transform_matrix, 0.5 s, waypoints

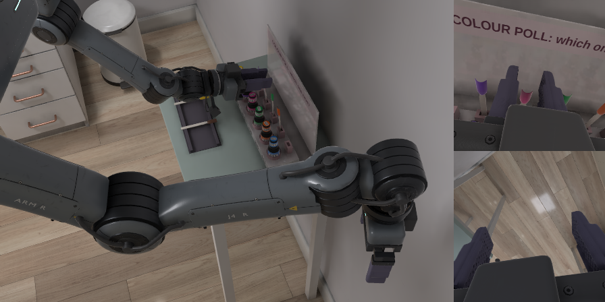R 640 -178 356, 0 0 -100, 0 -100 0, 94. L 447 422 136, 90 36 -24, 37 -93 0, 27. Base. Camera 492 -605 1162, -10 60 -79, 100 7 -7
right matrix: 1.000 0.000 0.000 0.640 0.000 -1.000 0.000 -0.178 0.000 0.000 -1.000 0.356; gripper: 0.094
left matrix: 0.224 0.370 0.902 0.447 0.090 -0.929 0.359 0.422 0.970 0.001 -0.242 0.136; gripper: 0.027
base: 0.000 0.000 0.000

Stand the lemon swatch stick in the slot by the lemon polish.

left matrix: 0.521 0.356 0.775 0.420 0.190 -0.934 0.302 0.415 0.832 -0.010 -0.555 0.132
